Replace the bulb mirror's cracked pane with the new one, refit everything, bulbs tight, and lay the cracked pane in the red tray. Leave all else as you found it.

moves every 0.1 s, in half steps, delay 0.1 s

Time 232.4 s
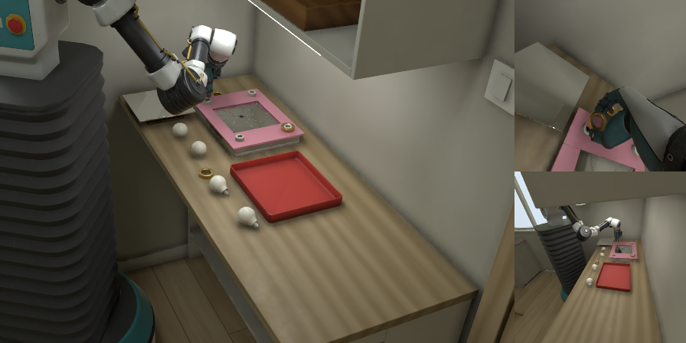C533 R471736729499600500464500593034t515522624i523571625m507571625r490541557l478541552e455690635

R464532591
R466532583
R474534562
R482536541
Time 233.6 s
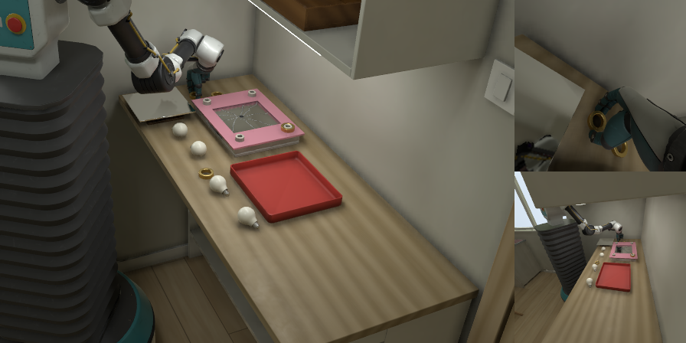C533 R462751750500600500464500593043t515517624i524575625m506576625r490543556l478542551e441692657

Rr500498507l500499503
Rl500499505
Rr500500504
Rr500500502l501499504
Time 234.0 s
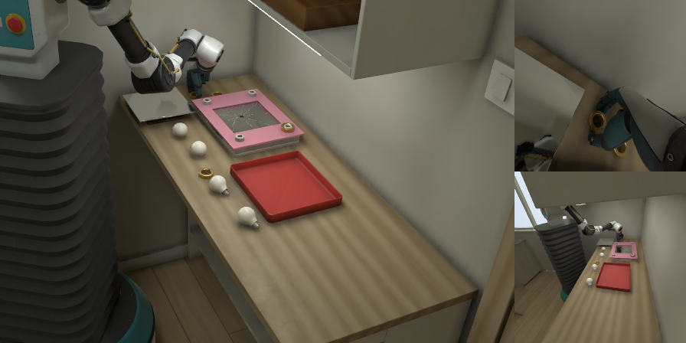C533 R462751750500600500464500593049t515515624i524578625m506579625r490540563l478540556e441692657

Rr500500502
hold
Rr500500501l500500501
R498486498
R498468498
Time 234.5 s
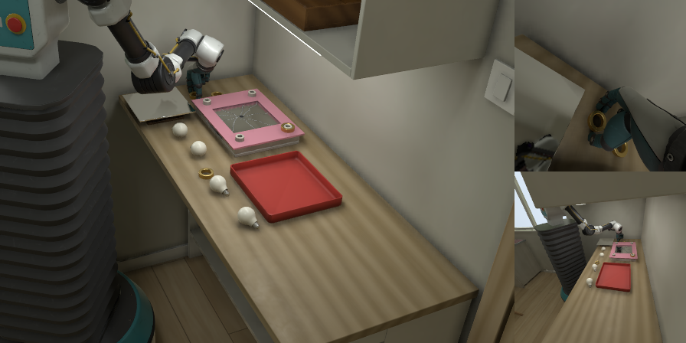C533 R462751750500600500464500593049t515514624i524578625m506579625r490541565l479539560e441692657

R505450490500508500500
R520440480500520500500
R544444458500538500500i500501500
R566458438500554500500
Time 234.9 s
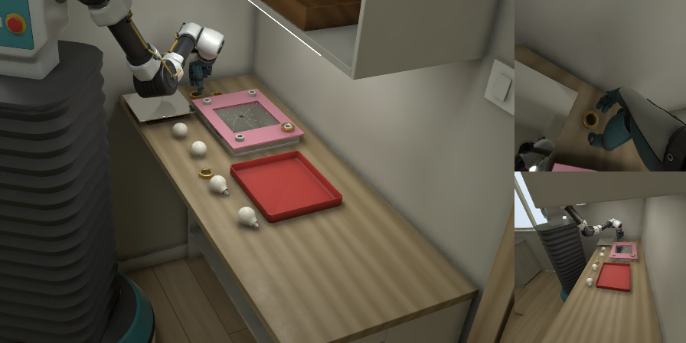C533 R466741747500600500476500597049t515514624i524578625m506579625r490541566l479539560e444693650

R579470425500566500500i500501500
R587474422500572500500
R587474422500574500500t500499500i500501500m501501500
R587474422500574500500
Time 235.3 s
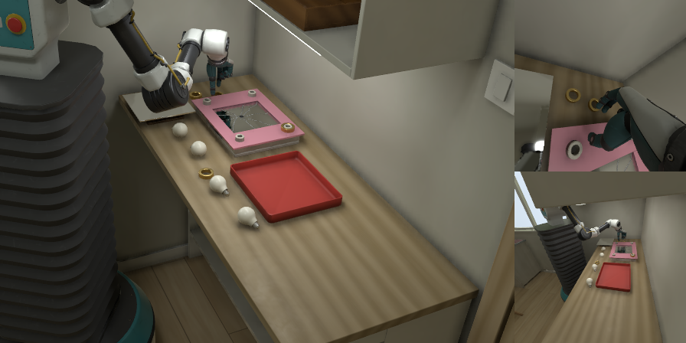C533 R483736732500600500521500598050t515514624i524579625m506579625r490541566l479539560e453692633

R585476423500574498500i500501500
R587480422500574498500m500501500
R587486422500574500500t500499500i500501500
R587490422500574500500
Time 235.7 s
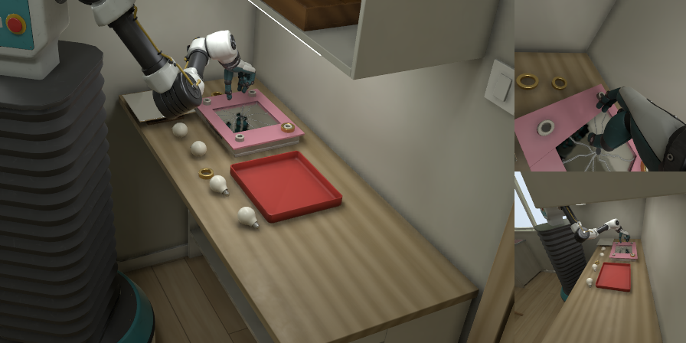C533 R500732717500600501565499576052t515514624i524580625m507580625r490541566l479539560e462686620

R588492420500576500500t500499500m500501500
R588496420498576500500
R587498422498574500500t500499500i500501500
R587498422500574500500
